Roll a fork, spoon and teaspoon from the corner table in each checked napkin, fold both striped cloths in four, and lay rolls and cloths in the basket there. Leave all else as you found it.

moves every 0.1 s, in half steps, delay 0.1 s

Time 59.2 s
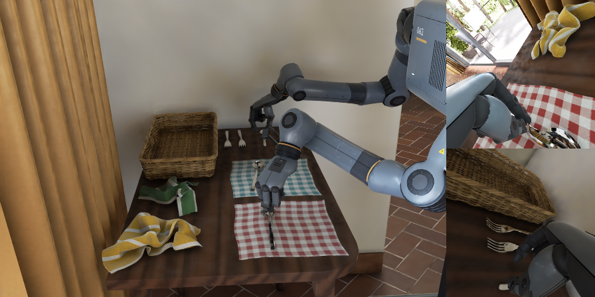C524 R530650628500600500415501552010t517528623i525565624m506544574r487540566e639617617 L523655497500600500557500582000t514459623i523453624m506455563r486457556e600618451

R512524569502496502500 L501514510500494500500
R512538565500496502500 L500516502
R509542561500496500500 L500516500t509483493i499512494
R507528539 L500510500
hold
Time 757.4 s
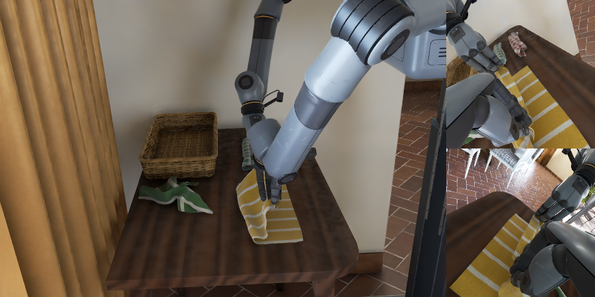C524 R525642539504600500509500400000t516535622i523544622m506548625r487547621e543530616 L527643493504600500500500400000t513463624i523455623m506450625r487452621e552531417

R526522501500500504500 L524522501498500504500
R526524499500500504500 L524522499500500504500
R524526499500500504500 L524524497500500504500
R522526495 L522526495
R519526494 L519526494
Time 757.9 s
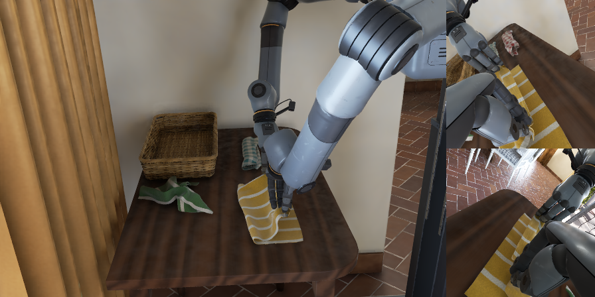C524 R532649539501600500508500400000t516535622i523544622m506548625r487547621e546536619 L533649493500600500500500400000t513463624i523455623m506450625r487452621e554536415

R517528494 L517526494
R515526494 L515524494
R512516497 L510516497
hold
hold
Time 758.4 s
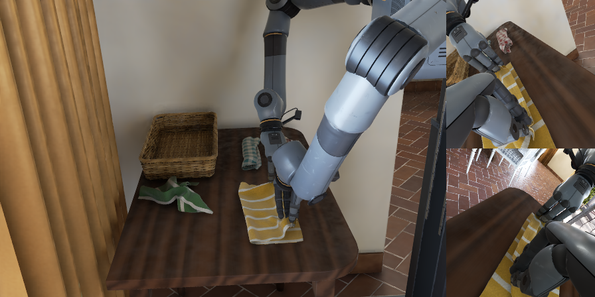C524 R536655538500600500509500400000t516535622i523544622m506548625r487547621e546542618 L537655491500600500500500400000t513463624i523455623m506450625r487452621e557542413

hold
hold
L504508498
R500500500 L507516493
L507518493
L506516495
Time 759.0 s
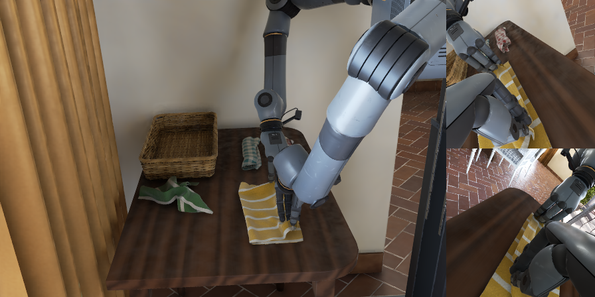C524 R536655538500600500509500400000t516535622i523544622m506548625r487547621e546542618 L538657490500600500500500400000t513463624i523455623m506450625r487452621e558543413

L502514498
L500512498
L500510498
L500510498
L500510498
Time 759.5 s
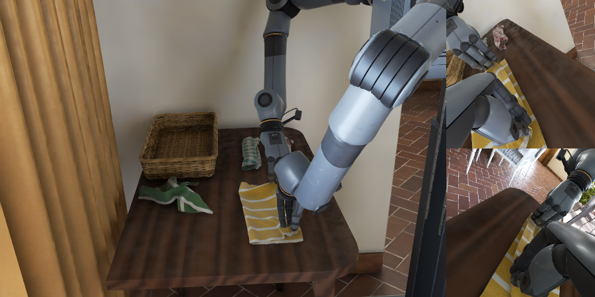C524 R536655538500600500509500400000t516535622i523544622m506548625r487547621e546542618 L538661490500600500500500400000t513463624i523455623m506450625r487453621e559547413

hold
L500504500
hold
hold
hold
L502500496t507472487i499511494m500508495r500497501
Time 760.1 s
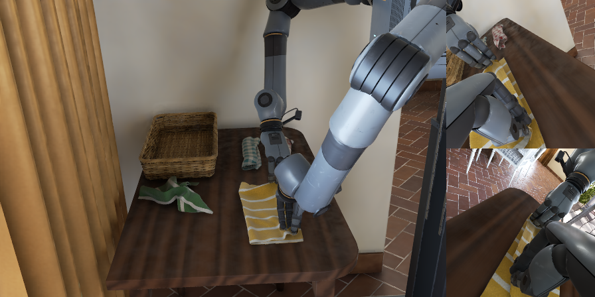C524 R536655538500600500509500400000t516535622i523544622m506548625r487547621e546542618 L538662490500600500500500400000t513463624i523455623m506450625r487453621e559548414

L501500494t505491496i501492502m500494499r499489501
L501502492t504514500i502475502m500481500r498480501
L499502492t504523501i503471502m500479500r498478500
L499500494t503524501i502479500m500484499r498483499
L501500494t501512500i501486499m500489499r499488499
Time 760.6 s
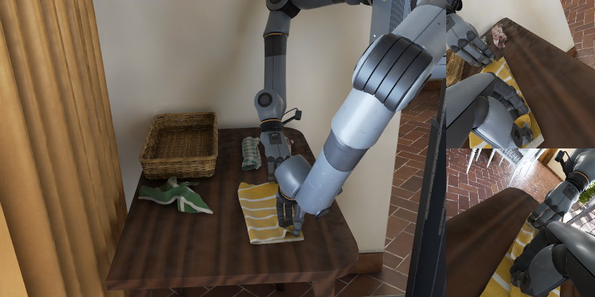C524 R536655538500600500509500400000t516536622i523544622m506548625r487547621e546542618 L538662488500600500500500400030t517477624i526430625m506431625r485431621e560548413

L501500494t500503500i501492499
L500500496i500498500r500497500
L500500496
L501500494i500502500
L501498494
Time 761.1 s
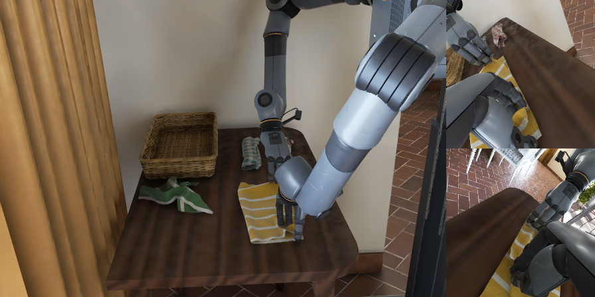C524 R536655538500600500509500400000t516536622i523544622m506548625r487547621e546542618 L538662487500600500500500400045t517484624i526422625m506423624r485423621e560548412

L501498494i500501500
L499500494
L499500494
L500500496
hold
